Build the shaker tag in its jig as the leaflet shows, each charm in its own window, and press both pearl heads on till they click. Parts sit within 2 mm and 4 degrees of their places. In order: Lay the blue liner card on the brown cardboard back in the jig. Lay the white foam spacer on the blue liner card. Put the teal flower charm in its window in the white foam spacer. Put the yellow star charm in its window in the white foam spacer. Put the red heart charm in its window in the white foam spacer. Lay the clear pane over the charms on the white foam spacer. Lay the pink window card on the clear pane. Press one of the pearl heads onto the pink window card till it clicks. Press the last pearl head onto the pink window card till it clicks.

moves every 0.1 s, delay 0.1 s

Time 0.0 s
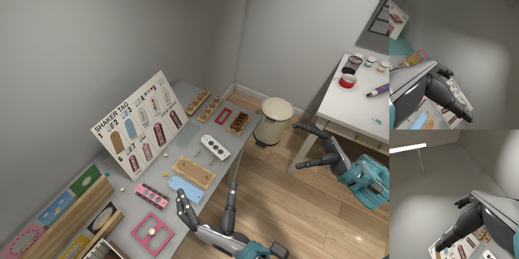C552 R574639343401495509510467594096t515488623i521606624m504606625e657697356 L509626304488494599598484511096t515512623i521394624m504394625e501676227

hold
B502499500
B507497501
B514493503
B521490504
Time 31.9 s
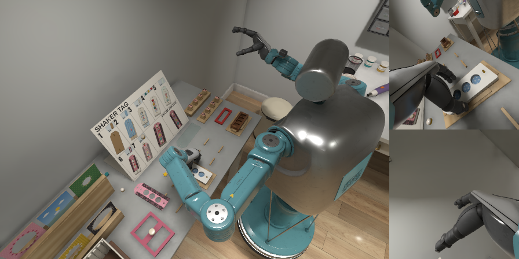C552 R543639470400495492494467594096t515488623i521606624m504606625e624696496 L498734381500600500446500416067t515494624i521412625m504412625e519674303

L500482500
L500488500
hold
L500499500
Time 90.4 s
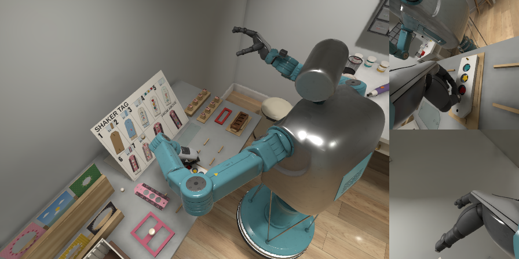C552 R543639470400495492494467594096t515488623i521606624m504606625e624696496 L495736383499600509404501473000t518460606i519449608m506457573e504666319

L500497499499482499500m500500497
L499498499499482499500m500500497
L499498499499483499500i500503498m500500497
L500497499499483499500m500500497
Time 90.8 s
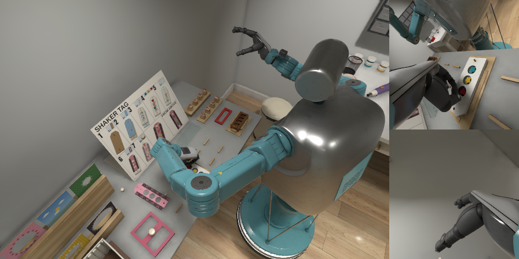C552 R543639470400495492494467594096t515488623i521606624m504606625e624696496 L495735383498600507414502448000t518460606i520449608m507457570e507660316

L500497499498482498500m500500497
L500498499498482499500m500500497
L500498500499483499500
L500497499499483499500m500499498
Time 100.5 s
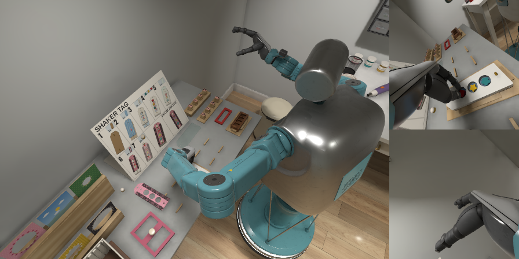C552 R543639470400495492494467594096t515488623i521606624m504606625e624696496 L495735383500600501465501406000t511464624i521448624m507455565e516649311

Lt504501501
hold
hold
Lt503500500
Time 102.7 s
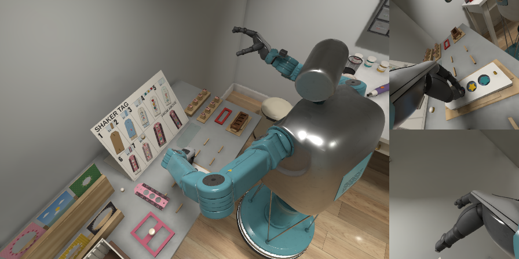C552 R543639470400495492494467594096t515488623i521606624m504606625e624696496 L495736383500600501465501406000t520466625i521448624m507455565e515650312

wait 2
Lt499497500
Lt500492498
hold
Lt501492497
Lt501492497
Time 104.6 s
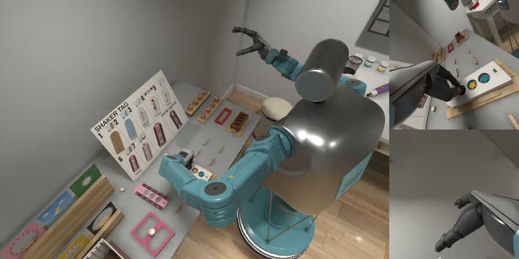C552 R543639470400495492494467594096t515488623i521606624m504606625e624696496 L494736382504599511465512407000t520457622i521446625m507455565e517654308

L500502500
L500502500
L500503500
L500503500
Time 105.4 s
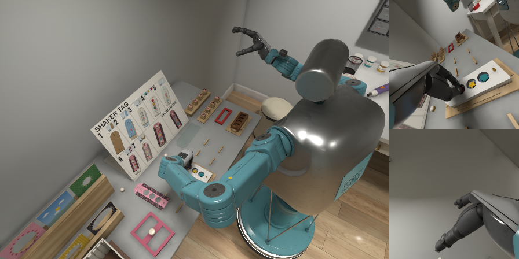C552 R543639470400495492494467594096t515488623i521606624m504606625e624696496 L494736382505599512465512407000t520457622i521445625m507455565e517655308

Lt500497499
hold
hold
L500501500502500500500
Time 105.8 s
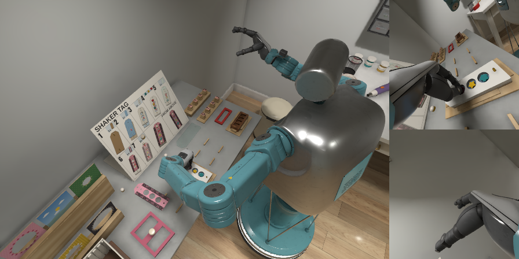C552 R543639470400495492494467594096t515488623i521606624m504606625e624696496 L494736382505599512465513407000t520457622i521445625m507455565e517655308

L500502499504500499500
L499502498506500498500
L499502498506500498500
hold
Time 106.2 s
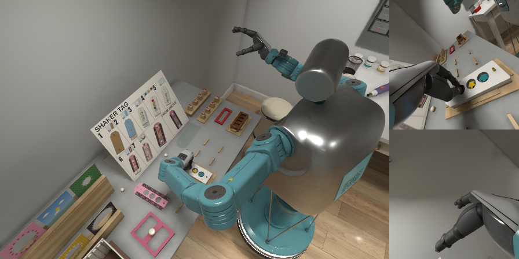C552 R544639470400495492494467594096t515488623i521606624m504606625e624696496 L494736382506598517465518408000t520457622i521445625m507455565e518657307

L500502500501500499500
hold
hold
hold
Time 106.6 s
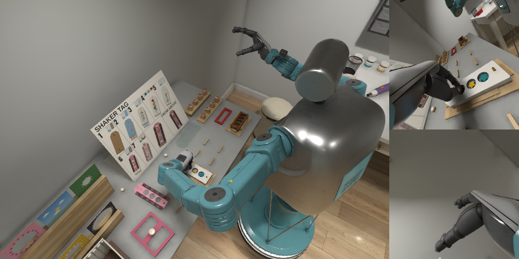C552 R544639470400495492494467594096t515488623i521606624m504606625e624696496 L494736382507598520466521408000t520456622i521445625m507455565e518658306

hold
L500503501498500501500
L500503501495500502500
L501503501493500503500t501499500
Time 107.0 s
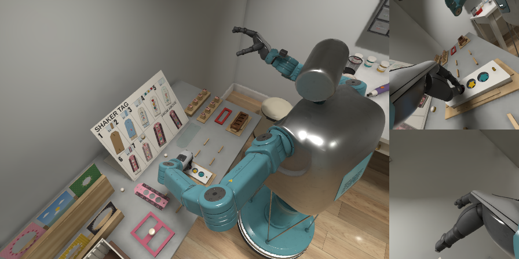C552 R544639470400495492494467594096t515488623i521606624m504606625e624696496 L493737382507598518466519408000t520456622i521445625m507455565e518657306

L501503502493500503500t502499500
hold
Lt502499500
hold
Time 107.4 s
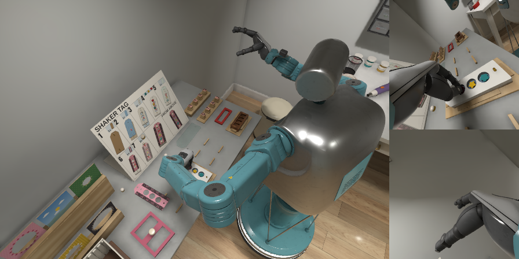C552 R544639470400495492494467594096t515488623i521606624m504606625e624696496 L493737382504599511465511407000t521456622i522445625m507455565e517655308

Lt502500500
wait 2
L501503500498501501500
L501502500494501502500
L501502500492500503500
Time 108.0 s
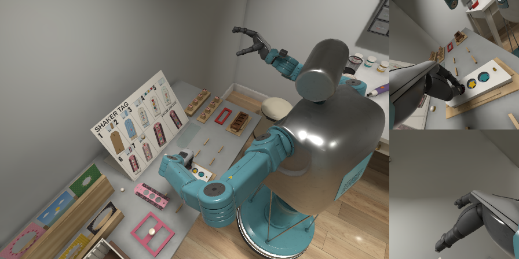C552 R544639470400495492494467594096t515488623i521606624m504606625e624696496 L494736383503600509465509407000t521457622i521445625m507455565e517655308

L500503500491500503500t501499500i500502500
L500503500492500503500t500498500
Lt500498499
hold
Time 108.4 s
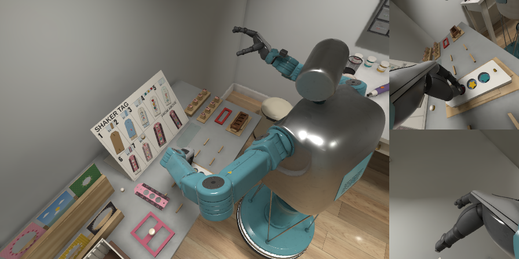C552 R544639470400495492494467594096t515488623i521606624m504606625e624696496 L494736383499600498465498407000t521458623i522446625m507455565e515651311

Lt500498499
hold
Li500501499
hold
L499503498500500499500
L499503497503500499500i500501500
L499503497505500498500
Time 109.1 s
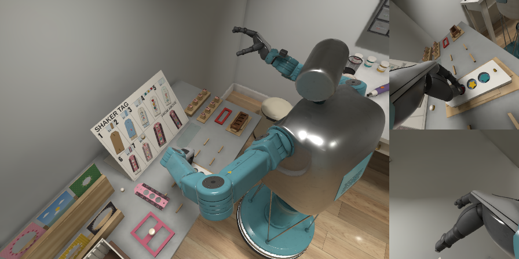C552 R544639470400495492494467594096t515488623i521606624m504606625e624696496 L494736383499600498465498406000t521458623i522445625m507455565e515651311

L499503497505500498500
L499503498504500498500
L500503499
hold
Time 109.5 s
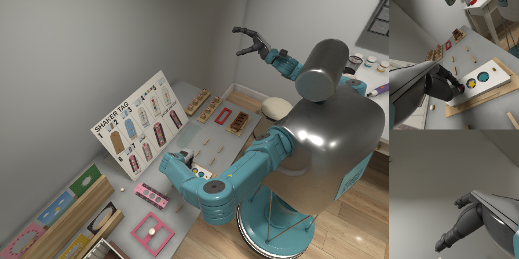C552 R544639470400495492494467594096t515488623i521606624m504606625e624696496 L493736382502600505465506407000t521458623i522445625m507455565e516654309

hold
L500503499501500500500
L500504498504500499500
L499504498505500498500
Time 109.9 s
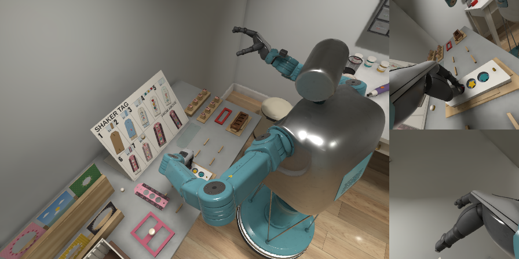C552 R544639470400495492494467594096t515488623i521606624m504606625e624696496 L493736382502600507465508407000t521458623i522446625m507455565e517654309

L499503499
L500503500t501500500
Li500501500
hold
Lt502499500
hold
L500503500500502500500
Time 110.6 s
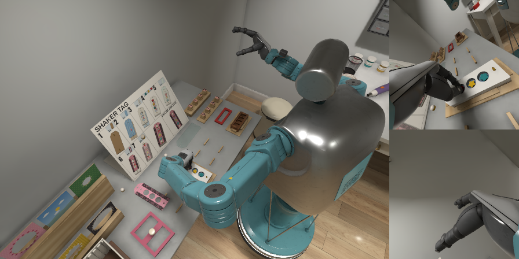C552 R544639470400495492494467594096t515488623i521606624m504606625e624696496 L493736382504599511465512407000t521457623i522445625m507455565e517655308

L500503500500506500500t502500500
L500503500500508500500
L500503500500509500500t501500500
L500503500500509500500
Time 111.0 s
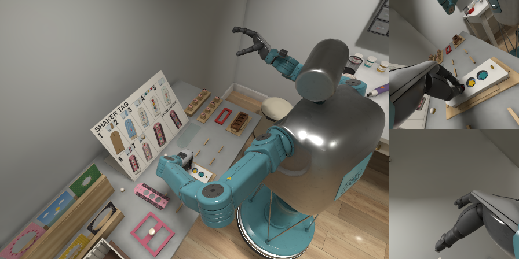C552 R544639470400495492494467594096t515488623i521606624m504606625e624696496 L493736382505599511458512410000t522457623i522445626m507455565e516657308

L499504500500510500500
L499504500500508500500t499500500
hold
Lt498500500
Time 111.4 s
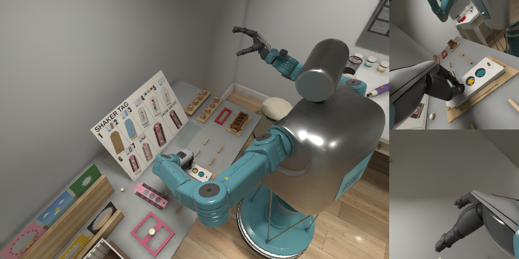C552 R544639470400495492494467594096t515488623i521606624m504606625e624696496 L493736382506599511448513416000t522457622i522445626m507455565e513659310

Lt497500500
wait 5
L500499500500502501500
L501497499500504502500
L502497499501507505500t501500500
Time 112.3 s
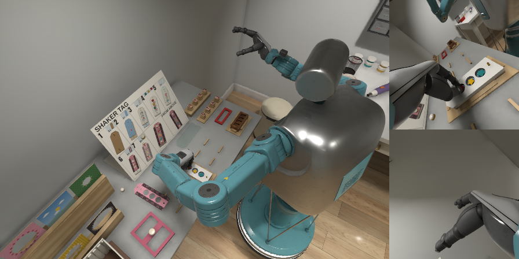C552 R544639470400495492494467594096t515488623i521606624m504606625e624696496 L493736382506599511447512416000t520457623i522445626m507455565e513659310

L504497499502510508500
L503498499502510507500
L502499500t500499500
L500500500501502501500
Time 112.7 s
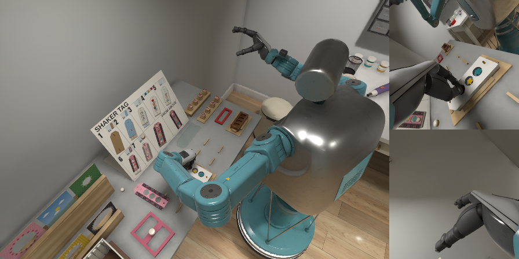C552 R544639470400495492494467594096t515488623i521606624m504606625e624696496 L494735382499599513436509424000t521458623i522445626m507455565e514658309

L500500500
hold
R500500500 L500500500
Lt503497499i501493502m500501502
Lt526485493i503466502m499503519
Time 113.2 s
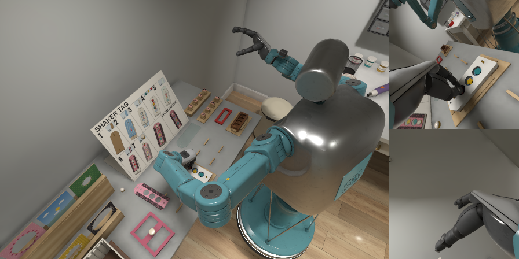C552 R543639470400495492494467594096t515488623i521606624m504606625e624696496 L494735382498599513434509425000t521458623i522445626m507455565e514658309

Lt541470480i504434489m497477553
Lt539458466i504426475m497423555
Lt515453458i502443469m499391519
Lt498464466m500410487
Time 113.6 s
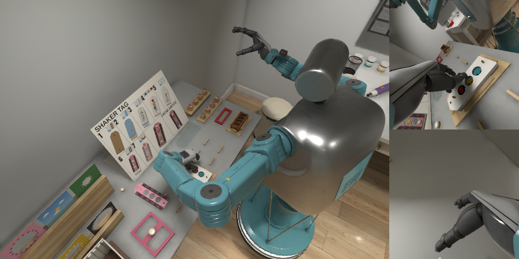C552 R543639470400495492494467594096t515488623i521606624m504606625e624696496 L494735382498599513434509425006t560433607i526386620m504438616e514658309

Lt494480480
Lt494492494i498503503m500491493
Lt498508506i492528522m499523515
Lt492523513i490562531m500578516
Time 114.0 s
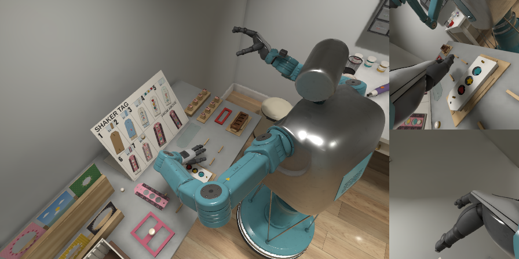C552 R543639470400495492494467594096t515488623i521606624m504606625e624696496 L494735382498599513434509425029t560398574i526358598m504349604e514658309

Lt481539513i493584521m502601480
Lt468547501m503578456
Lt472536494i500537498m503535457
Lt481524496m501507481
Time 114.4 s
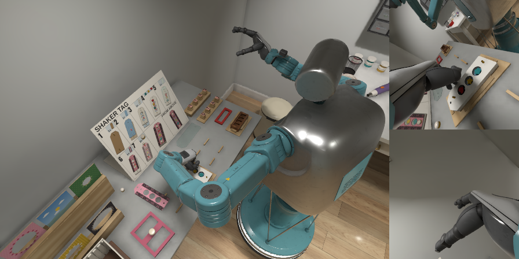C552 R543639470400495492494467594096t515488623i521606624m504606625e624696496 L494735382498599513434509425000t542431587i516436628m505450597e514658309

Lt491511497i500503499m500502493
Lt496503498i500504499m500501495
L501499500501502502500t498502499i500504499
L502498500501505503500t499501498i500502499m500500498
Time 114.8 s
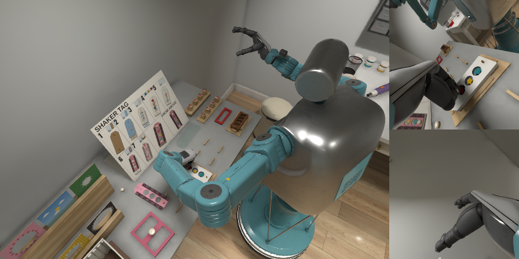C552 R543639470400495492494467594096t515488623i521606624m504606625e624696496 L494735382498599513434509425000t523455582i517450625m506456576e514658309

L503498499502508506500t499501499
L504500499503512508500
L505501498503514510500i500501500
L505501498503515511500i500500501
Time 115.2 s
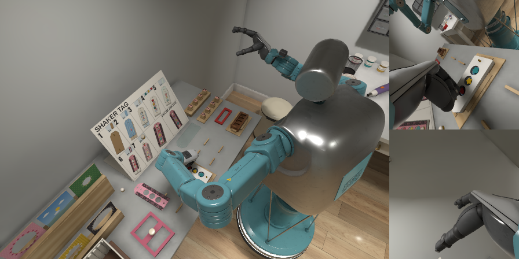C552 R543639470400495492494467594096t515488623i521606624m504606625e624696496 L495734382492598517426505433000t521456580i517452624m506457574e515658308

L506501498503515511500
L506501499503514510500
L504501499503511508500
L502500499502508505500
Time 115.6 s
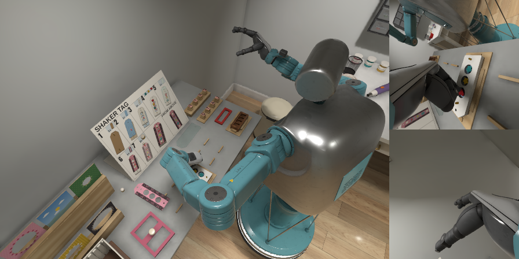C552 R543639470400495492494467594096t515488623i521606624m504606625e624696496 L497735381481595524413495451000t521456580i517453624m506457574e517657307

L501500499501504503500
hold
hold
hold
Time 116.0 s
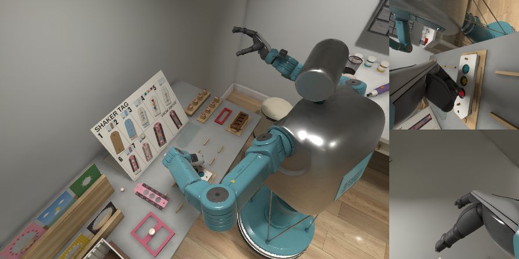C552 R543639470400495492494467594096t515488623i521606624m504606625e624696496 L497735381477593528410491457000t521456580i517453624m506457574e518657306

L500501501
L500501503500501499500
L500502503
L500502501
L500502500
